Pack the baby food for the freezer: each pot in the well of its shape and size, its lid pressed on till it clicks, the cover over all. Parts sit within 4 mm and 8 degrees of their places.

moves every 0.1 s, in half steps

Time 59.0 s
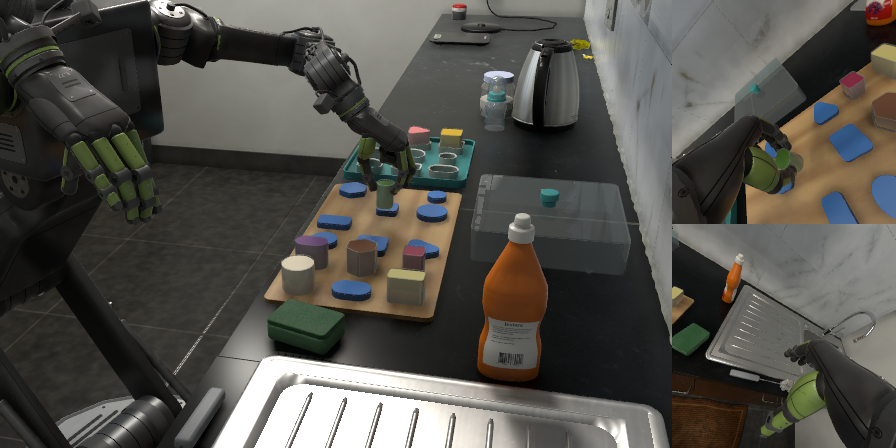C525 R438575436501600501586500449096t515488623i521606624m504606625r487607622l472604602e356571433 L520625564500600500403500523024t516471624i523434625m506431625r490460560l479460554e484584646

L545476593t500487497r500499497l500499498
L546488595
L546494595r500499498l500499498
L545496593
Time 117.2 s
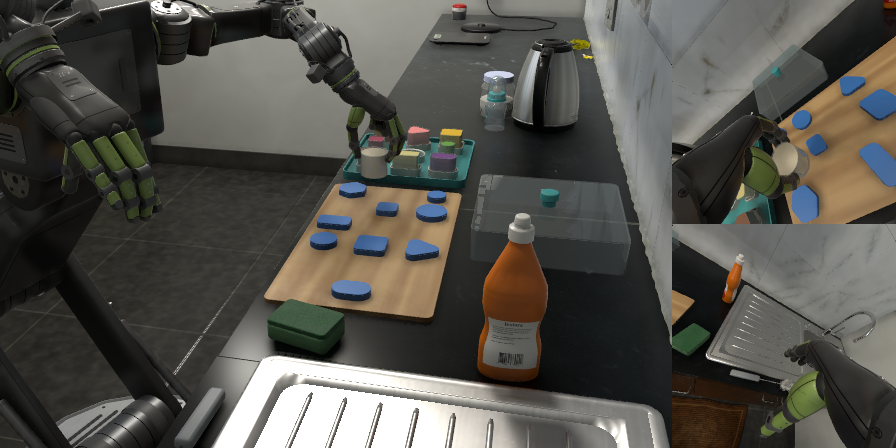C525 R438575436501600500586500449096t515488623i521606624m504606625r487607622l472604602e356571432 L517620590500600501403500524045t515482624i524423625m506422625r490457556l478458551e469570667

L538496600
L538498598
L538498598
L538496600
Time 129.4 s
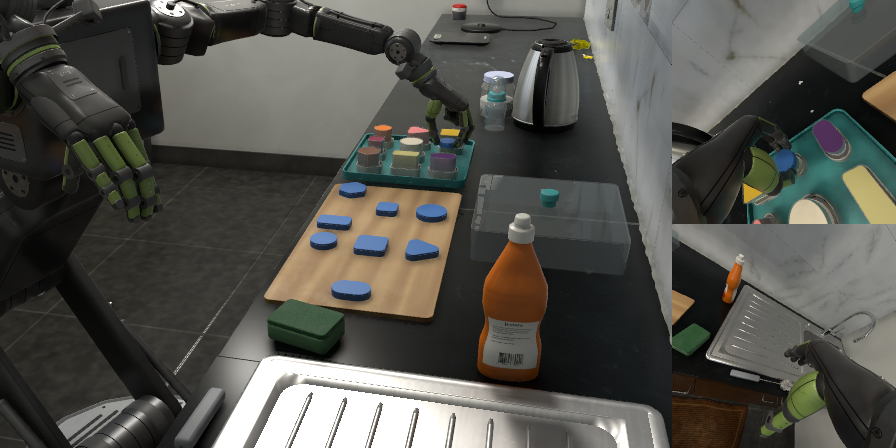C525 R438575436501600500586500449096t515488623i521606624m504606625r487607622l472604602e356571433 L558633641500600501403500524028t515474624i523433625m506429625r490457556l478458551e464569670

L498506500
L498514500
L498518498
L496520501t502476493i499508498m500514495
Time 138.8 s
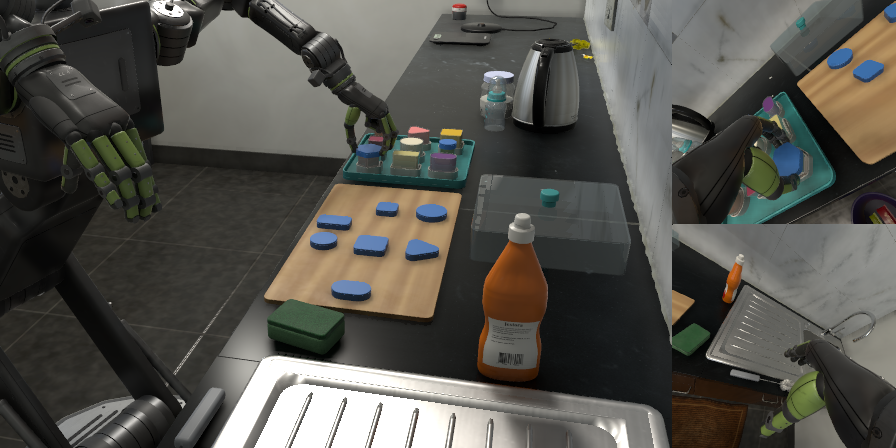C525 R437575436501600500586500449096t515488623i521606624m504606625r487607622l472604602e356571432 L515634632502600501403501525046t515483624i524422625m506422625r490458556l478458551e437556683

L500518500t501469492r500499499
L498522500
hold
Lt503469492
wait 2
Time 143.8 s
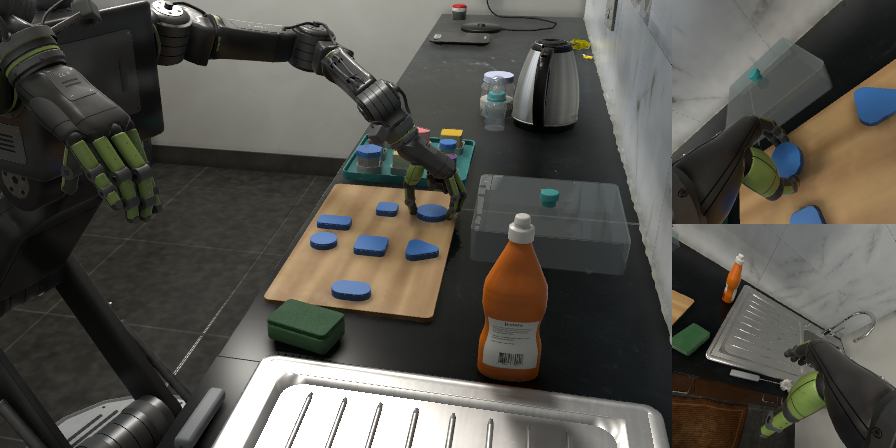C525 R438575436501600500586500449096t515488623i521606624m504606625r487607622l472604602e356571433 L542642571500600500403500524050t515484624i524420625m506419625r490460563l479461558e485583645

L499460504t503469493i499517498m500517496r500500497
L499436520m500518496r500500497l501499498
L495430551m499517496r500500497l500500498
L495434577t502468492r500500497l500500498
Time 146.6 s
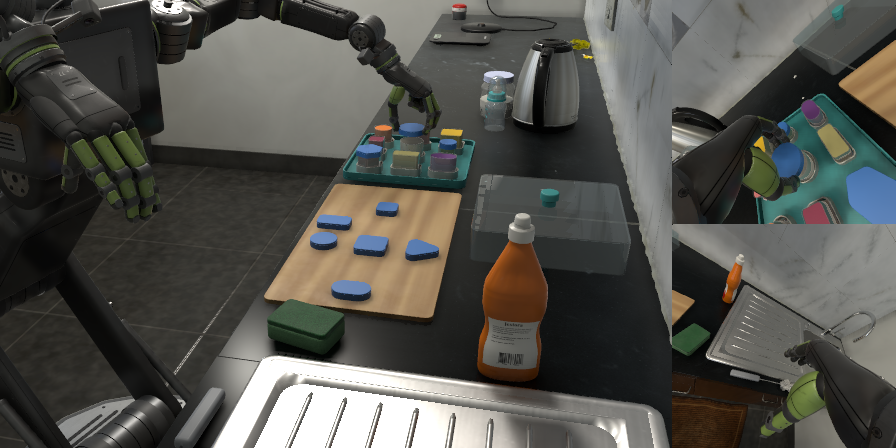C525 R438575436501600500586500449096t515488623i521606624m504606625r487607622l472604602e356571433 L539628646500600501403500525049t515485624i524422625m506420625r490458556l478458551e448561680

L500532500
L500516500
L498510500
L498508498
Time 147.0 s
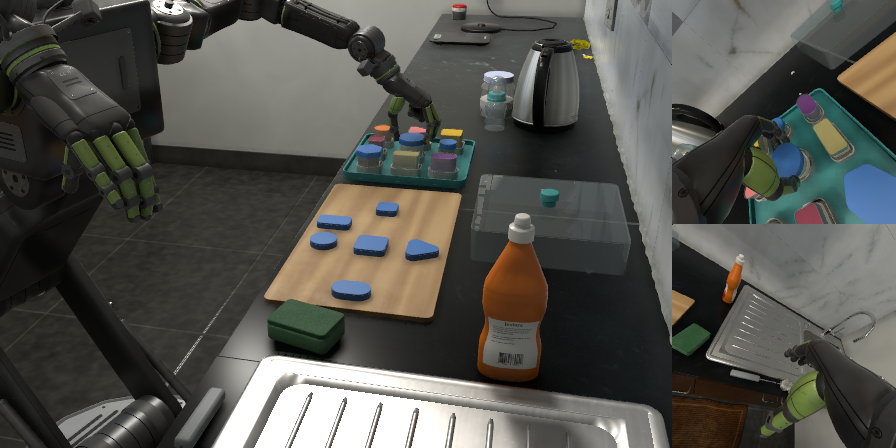C525 R438575436501600500586500449096t515488623i521606624m504606625r487607622l472604602e356571433 L539632646501600501403500525049t515485624i524422625m506420625r490458556l478458551e449562679

hold
hold
L498498500
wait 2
Li498516497m501515497r500499499
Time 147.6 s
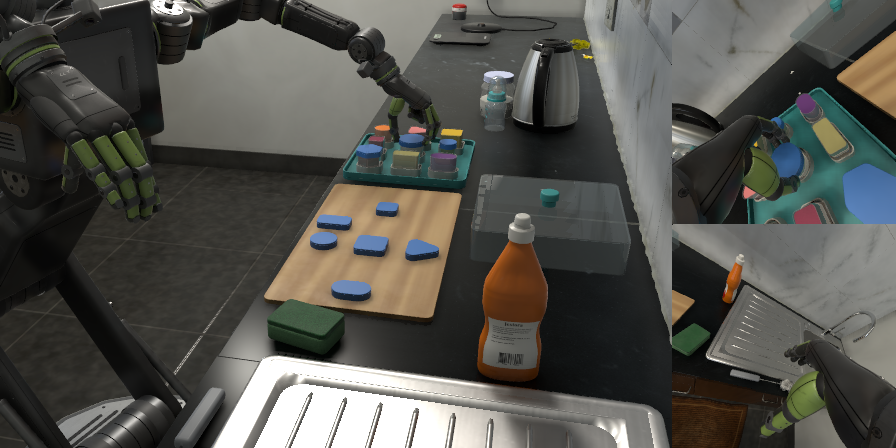C525 R438575436501600500586500449096t515488623i521606624m504606625r487607622l472604602e356571433 L539633646501600501403500525049t515485624i524422625m506420625r490458556l478458551e449562679

L498502500
L498510498
L498516498
L498522498
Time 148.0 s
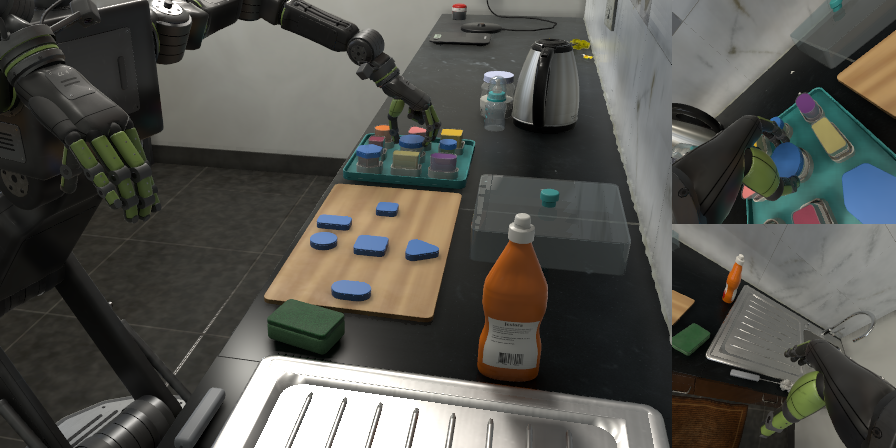C525 R437575436501600500586499449096t515488623i521606624m504606625r487607622l472604602e356570433 L539634646502600501403501525049t514485624i524422625m507420625r490457556l478458551e449562679

L498522500
L498520500
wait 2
L498510500t502483498i499508499m500508499
L498500500t500499500i500500501m500501500
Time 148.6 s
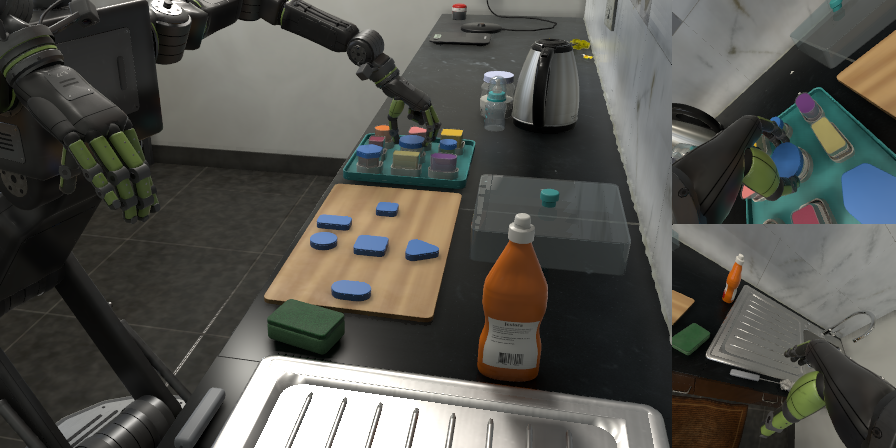C525 R437575436501600500586499449096t515488623i521606624m504606625r487607622l472604602e356571433 L539634646502600501403501525050t514486624i524421625m507420625r490457556l478458551e449562679

L498500500t500502500i500498500m500498500
Lt500504500i500496500m500496500
Lt500506500i500494500m500494500r500501502l500501501
Lt501505500r500503503l500502505
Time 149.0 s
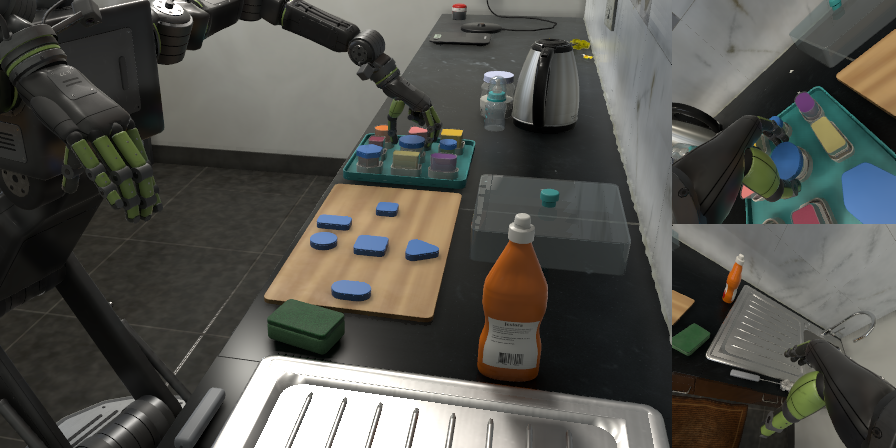C525 R438575436501600500586500449096t515488623i521606624m504606625r487607622l472604602e356571433 L539634646501600501403500525061t514491624i524416626m507414625r490458557l478459551e449562679

Lt501502500i500499500m499500500r500502506l500501504
L498492500t501499500r500501504l500501503
L498466500l501501504
L497440494m500501500r500500502l501501504
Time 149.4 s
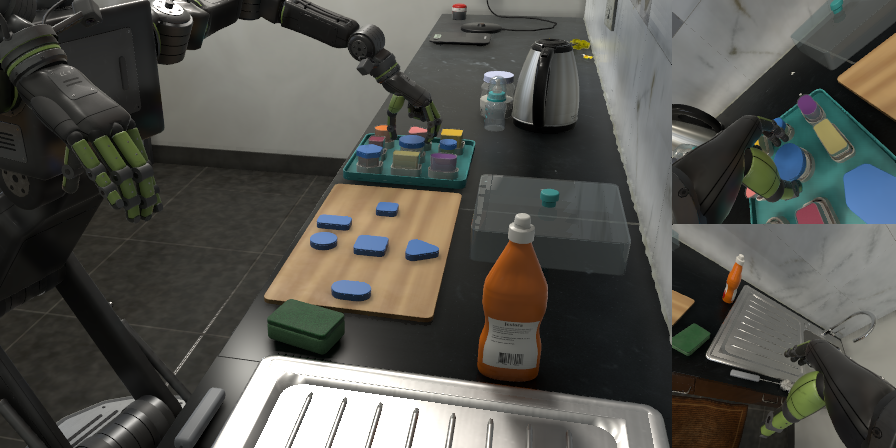C525 R438575436501600500586500449096t515488623i521606624m504606625r487607622l472604602e356571433 L539630646501600501403501525061t515491624i524416626m506415625r490460562l479461557e448561679

L491442463t500499500r500500502
L482460430t500495500i500505500m500505500r500500504l500500502
L477482406
L474494401t500495500i500505500m500505500
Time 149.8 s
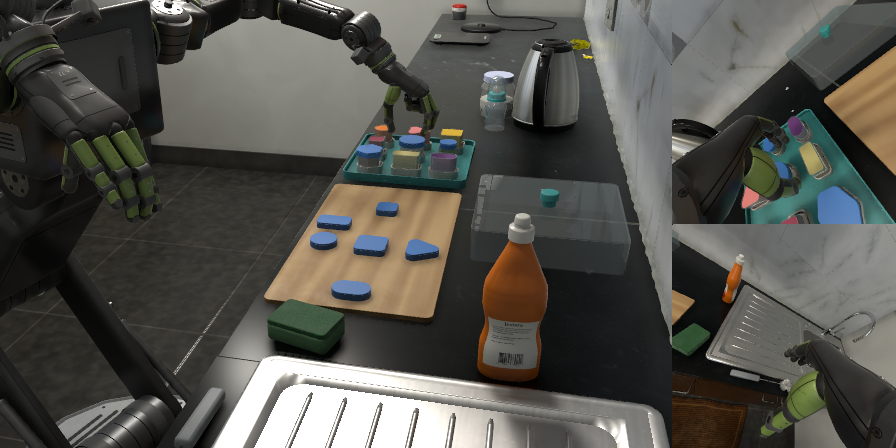C525 R438575436501600500586500449096t515488623i521606624m504606625r487607622l472604602e356571433 L535623631501600501403501525052t515487624i524420626m506420625r490460566l479461560e449561679

L473498397t500498500i500501500m500501500
L474498399t500488499i499506499m500506499r500500499l500499498
L473498397t500496500i500503500m500502500r499500500l501500500
L474498399t501488498i499507499m500507499r500500498l501500498
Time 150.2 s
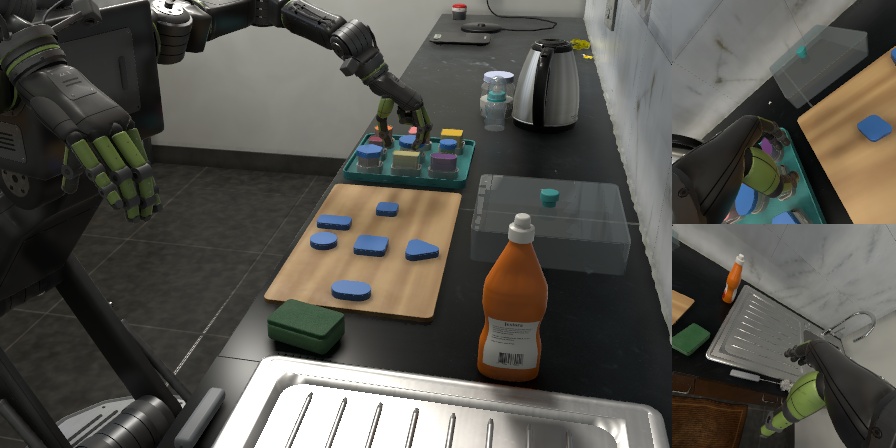C525 R438575436501600500586500449096t515488623i521606624m504606625r487607622l472604602e356571433 L530623609501600501403501524040t515480624i524425625m506424625r490460565l479461559e457565675

L474502399500500502500t500505500i500497500m500498500r500500501l500500501
L474508401
L474522403m500496501
L475536409e557530448
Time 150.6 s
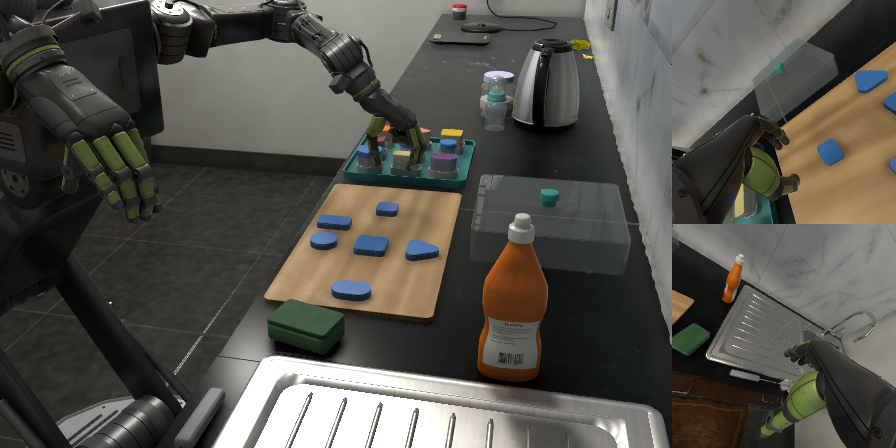C525 R438575436501600500586500449096t515488623i521606624m504606625r487607622l472604602e356571433 L525627587500600501403500524047t515484624i523422625m506422625r490460566l478461560e470572666

L477540424
L484534442
L487532463500498500500
L491524479
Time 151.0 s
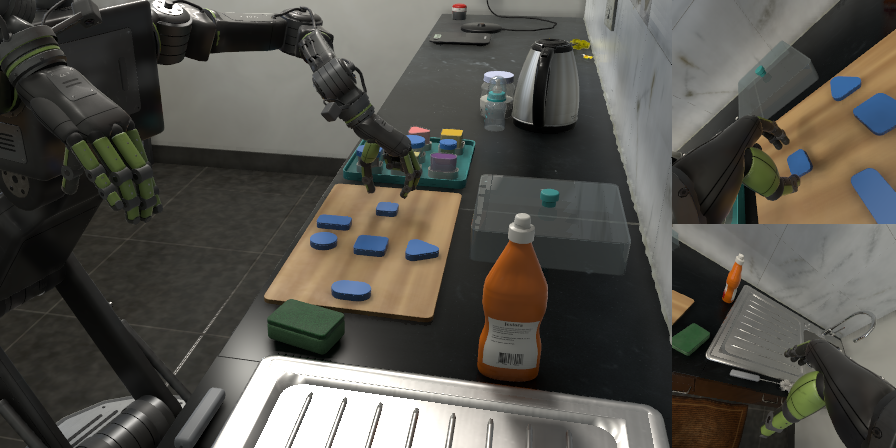C525 R438575436501600500586500449096t515488623i521606624m504606625r487607622l472604602e356571433 L522634576500600501403500524048t515484624i523422625m506422625r490460566l478461560e478577656

L495514491
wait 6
L498498502
hold
L498498502
hold
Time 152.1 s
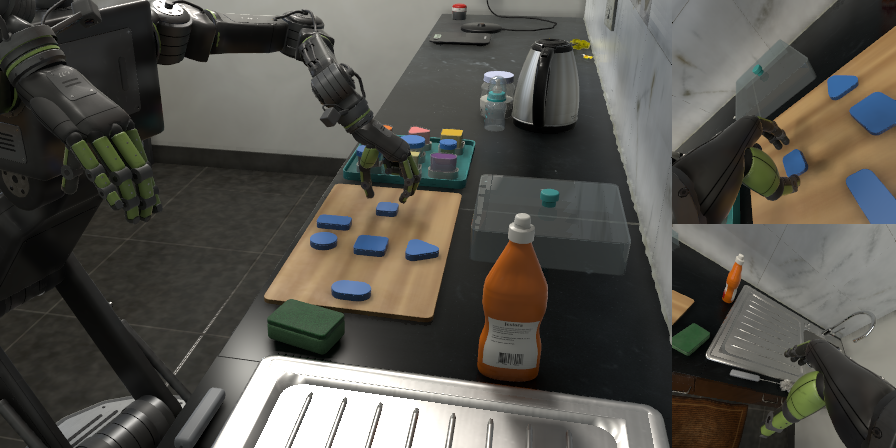C525 R438575436501600500586500449096t515488623i521606624m504606625r487607622l472604602e356571433 L522636576500600501403500524048t515484624i523422625m506422625r490460566l478461560e479578655

hold
L498506500
L498516500498502500500
L498524502
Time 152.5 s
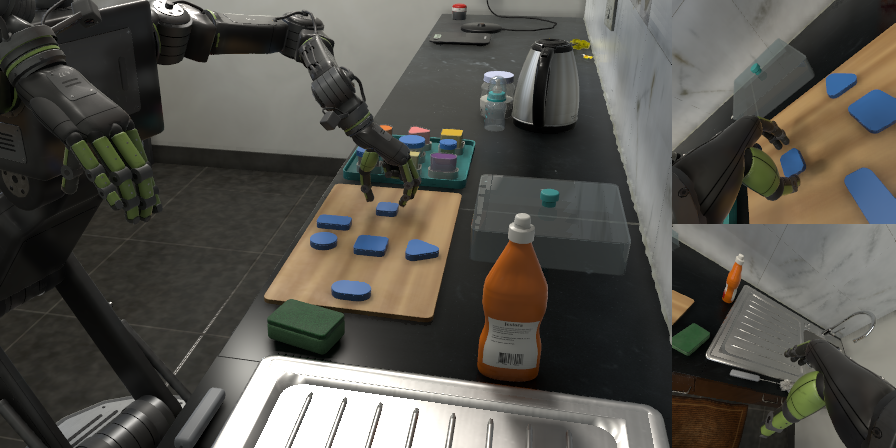C525 R438575436501600500586500449096t515488623i521606624m504606625r487607622l472604602e356571433 L522638575500600500403500524048t515484624i523422625m506422625r490460566l478461560e479579655

L498524502
L498520500
L498516500
hold
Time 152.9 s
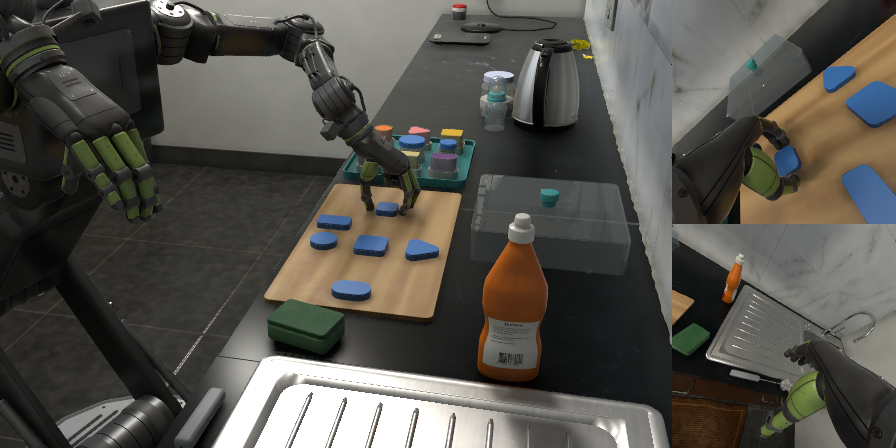C525 R438575436501600500586500449096t515488623i521606624m504606625r487607622l472604602e356571433 L522642575500600500403500525047t515484624i523422625m506422625r490460566l478461560e479580655

hold
Lt500494500i500506500m500506500
Lt500488500i500512500m500512500
hold
Lt500493499i500502500m500502499r500500499l501500499
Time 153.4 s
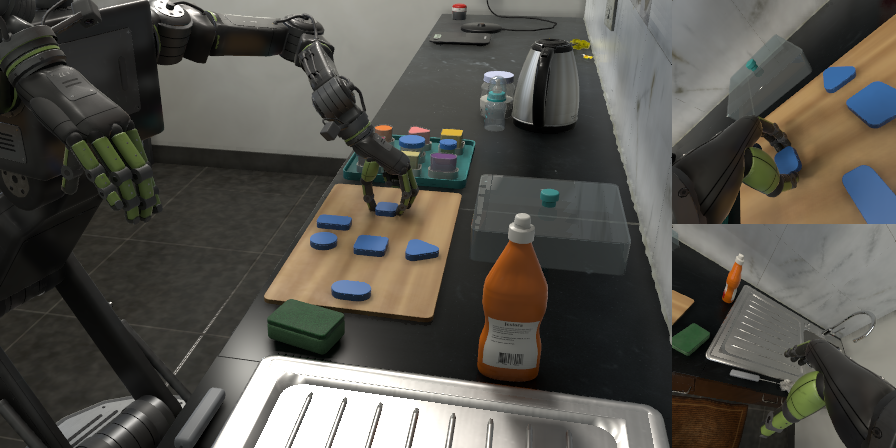C525 R438575436501600500586500449096t515488623i521606624m504606625r487607622l472604602e356571433 L522642575500600500403500525036t515480625i524429626m506428626r490460566l478461560e479580655

Lt502480495i499506498m500506497r500500497l501500497
Lt503469490i498512496m499511495
L498496502m499513495r500500497l501500497
L499474504t503470490i498516496m499516495r500500497
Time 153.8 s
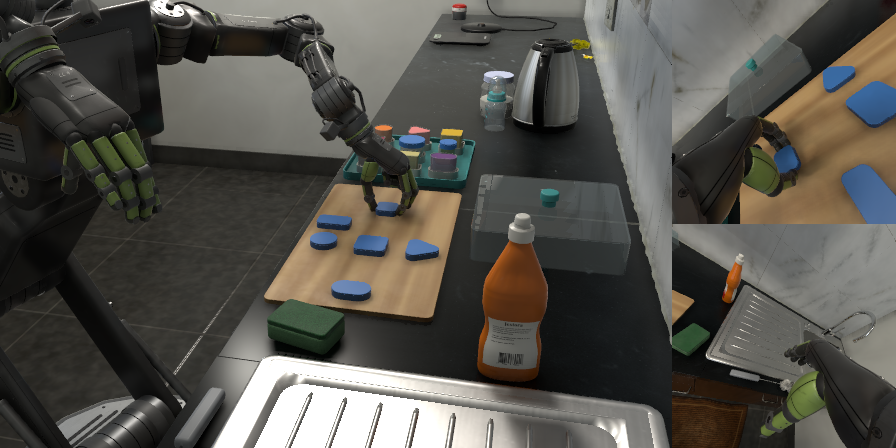C525 R438575436501600500586500449096t515488623i521606624m504606625r487607622l472604602e356571433 L521642576500600500403500525034t516476624i523428625m506428625r490460563l479461557e479580655

L499446510r500500497l500500498
L499430535t502470490i499517496r500500497l500500498
L497432563
L496440585i498516496r500499497l500499498
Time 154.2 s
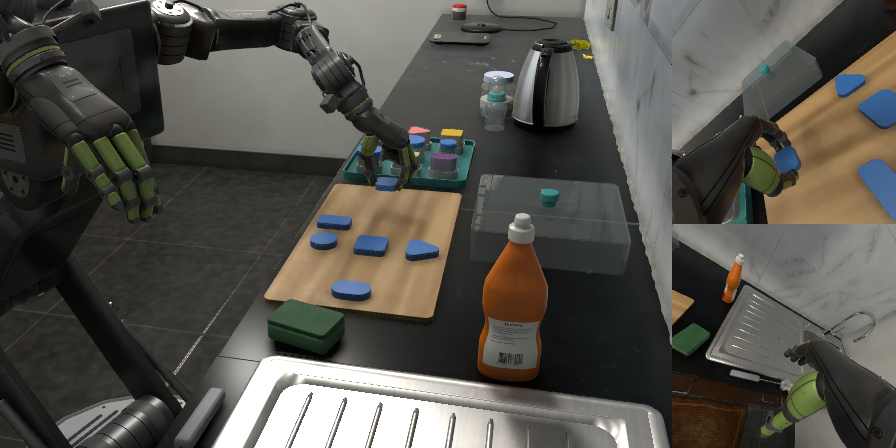C525 R438575436501600500586500449096t515488623i521606624m504606625r487607622l472604602e356571433 L521630583500600500403500524033t515477624i524429625m505428625r490460560l479461554e474574662

L497452595
L498470601
L496486604r499499498l500499498
L497494605
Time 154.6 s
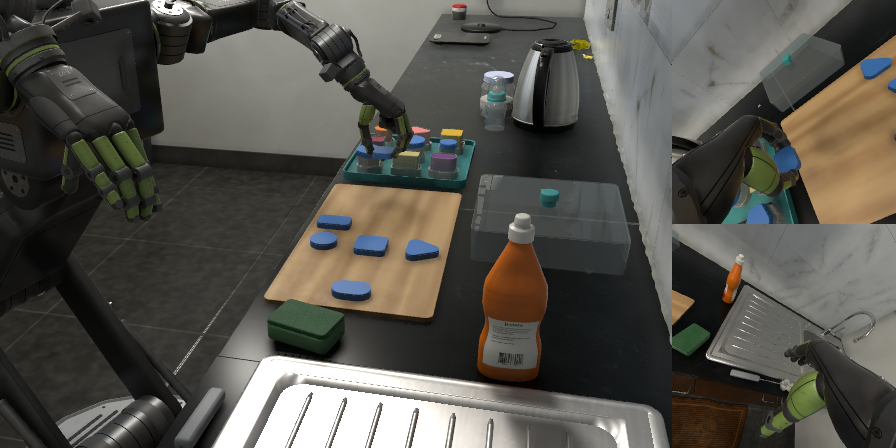C525 R438575436501600500586500449096t515488623i521606624m504606625r487607622l472604602e356571433 L521623604500600500403500525034t515477624i523428625m505429625r490459557l479459552e458565675

L497496607e417466540
L495498608r500498499l500499500e423472529
L497498607e427476524
L497498607e434476517
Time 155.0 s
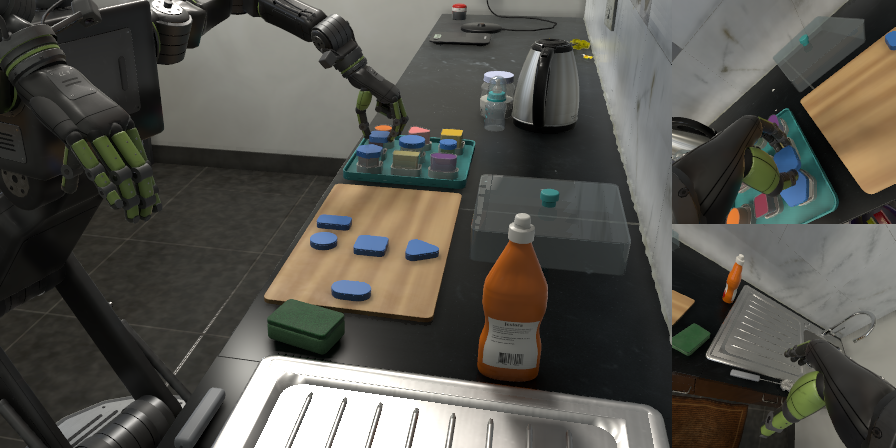C525 R438575436501600500586500449096t515488623i521606624m504606625r487607622l472604602e356571433 L520623627500600500403500524034t515477624i523428625m505429625r490457556l478458551e441558682

L496498604502500500500e447476509
L496500589
L498500573
L499508551
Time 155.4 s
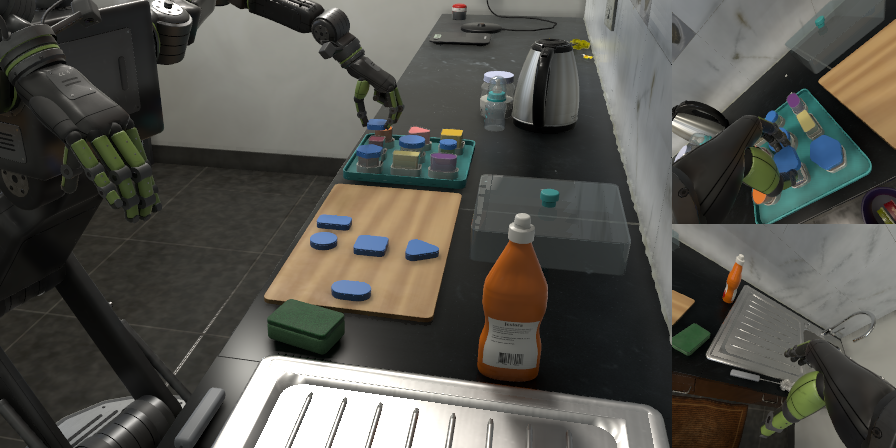C525 R437575436501600500586500449096t515488623i521606624m504606625r487607622l472604602e356571433 L520623647500600501403500524034t515477624i523428625m505429625r490457556l478458551e431554684

L498512531
L498508514
hold
L500498500
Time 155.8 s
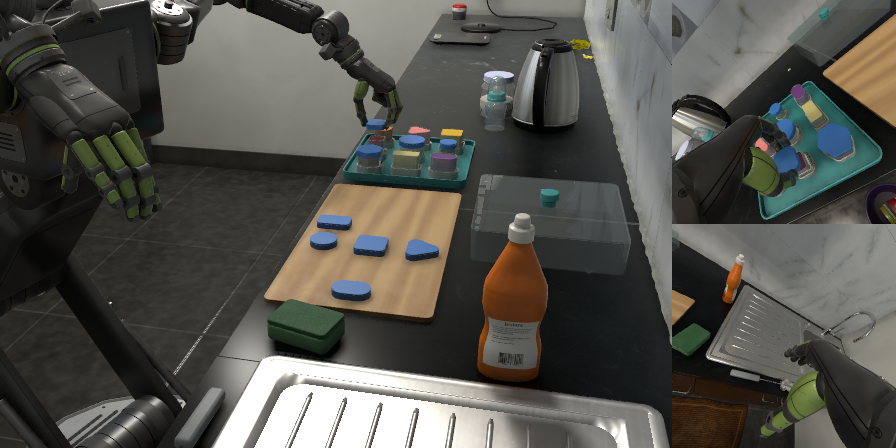C525 R438575437501600500586500449096t515488623i521606624m504606625r487607622l472604602e356571433 L520625651500600501403500525034t515477624i523428625m505429625r490457556l478458551e430554684

hold
hold
Lt501470490m501515495
hold
hold
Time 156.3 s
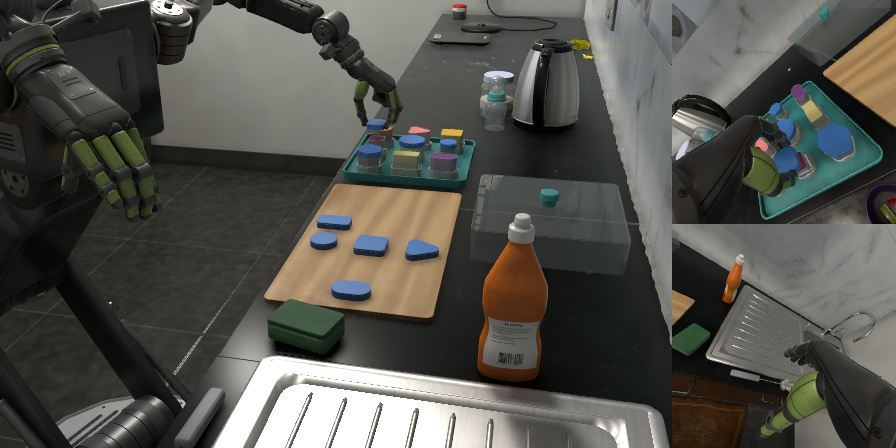C525 R437575437501600500586500449096t515488623i521606624m504606625r487607622l472604602e356571433 L520625651500600501403500524034t514477624i523428625m507428625r490457556l478458551e430554684

hold
L500498498
L499498496
hold
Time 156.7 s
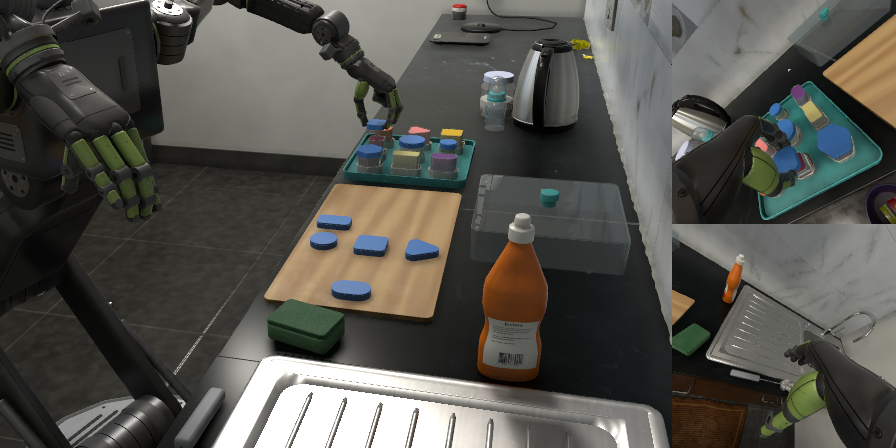C525 R437575437501600500586500449096t515488623i521606624m504606625r487607622l472604602e356571433 L520625651500600501403500524034t514477624i523429625m507428625r490457556l478458551e430554684

hold
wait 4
L500520500500498498500t504470490
L502538500500496498500
L500534498
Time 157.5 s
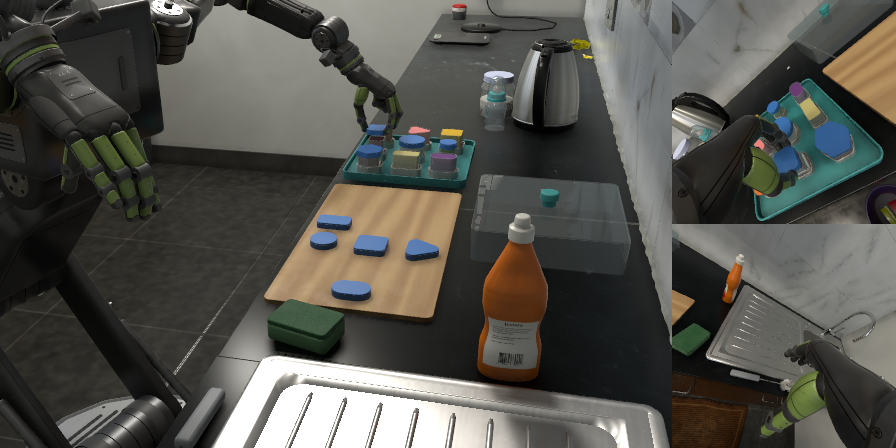C525 R437575436501600500586500449096t515488623i521606624m504606625r487607622l472604602e356571433 L520629651501600501403501523034t515477624i523428625m507428625r490457556l478458551e431554684

L500518498
L500510500
L498508500
hold
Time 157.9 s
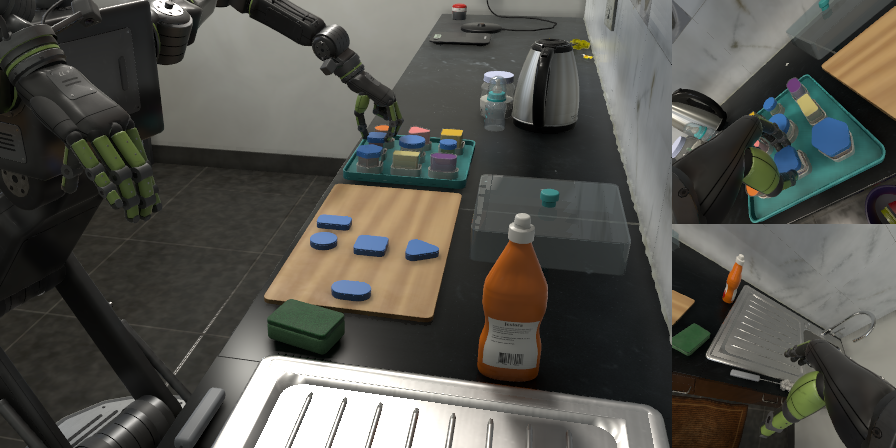C525 R437575436501600500586500449096t515488623i521606624m504606625r487607622l472604602e356571433 L520633651501600501403500523034t515477624i523428625m507428625r490457556l478458551e433554683

hold
hold
L500508500
L500516500
L500518498
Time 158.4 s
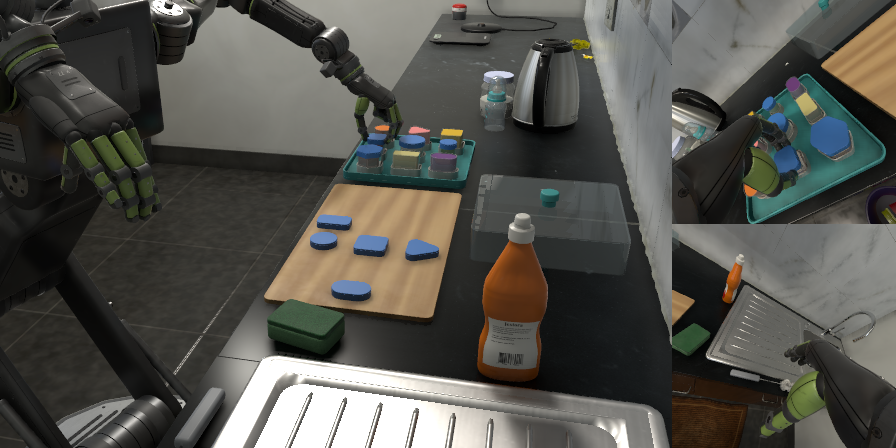C525 R437575436501600500586499449096t515488623i521606624m504606625r487607622l472604602e356571433 L520634651501600501403501523034t515477624i523429625m507428625r490457556l478458551e433555683

L498522500
hold
L498520500
hold
hold
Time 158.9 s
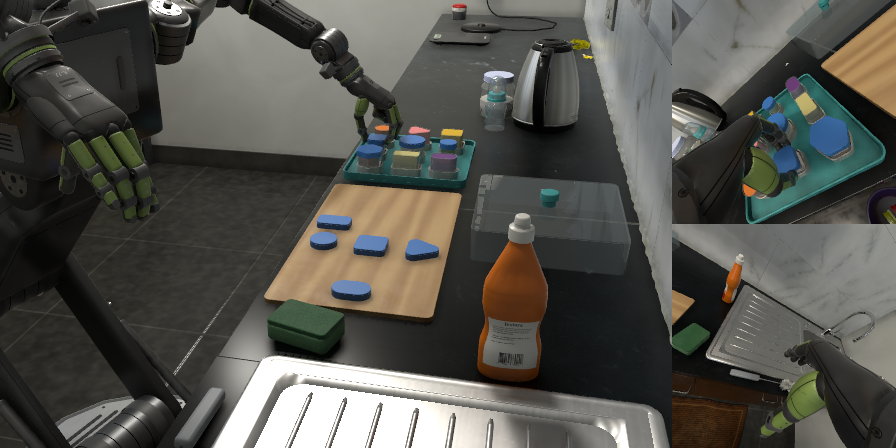C525 R437575436501600500586499449096t515488623i521606624m504606625r487607622l472604602e356571433 L520634650502600501403502523033t515477624i523429625m507429625r490457556l478458551e433555683

hold
L498510502t501484496i499508498m499508498
L498500502t500501500i500501500m500501500
L498500500t500502500i500498500m500498500
Lt500504500i500496500m501496500
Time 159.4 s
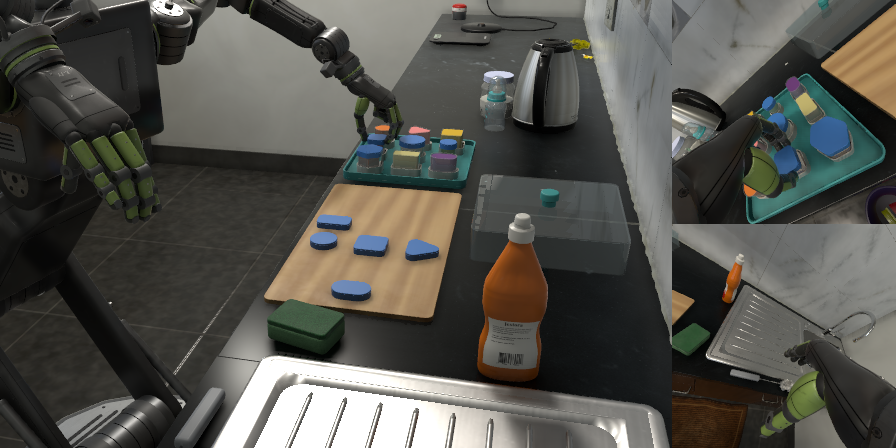C525 R438575436501600500586500449096t515488623i521606624m504606625r487607622l472604602e356571433 L520634650501600501403501523037t515479624i524427625m507427625r490457556l478458551e433554683

hold
Lm500498500
Lt500502500i500501500m499500500r500502504l501502502
L500492500t500501500i500501500l500501503
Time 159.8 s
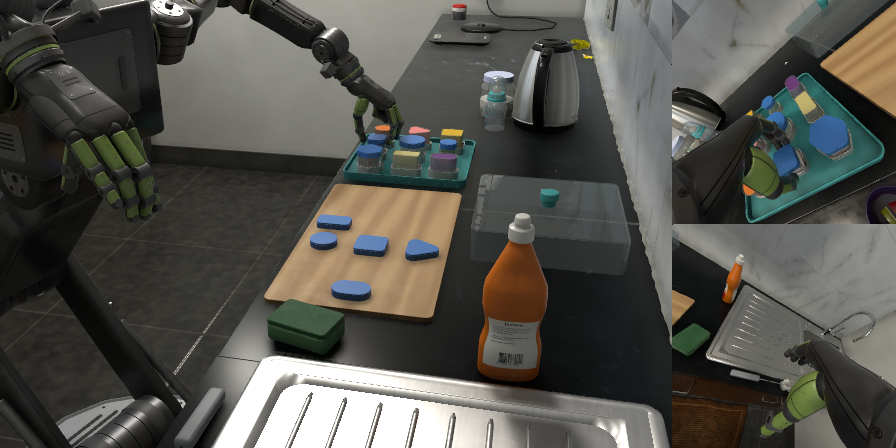C525 R437575436501600500586500449096t515488623i521606624m504606625r487607622l472604602e356571432 L520634651501600501403501523043t515482624i524424625m507424625r490457556l478458551e433554683

L500466500r500502507l501502505e488500502
L499442492i500499500e477498505
L488444459r500501504l500500503
L479462422t501506500i500493500m500494500r500500502l500500502
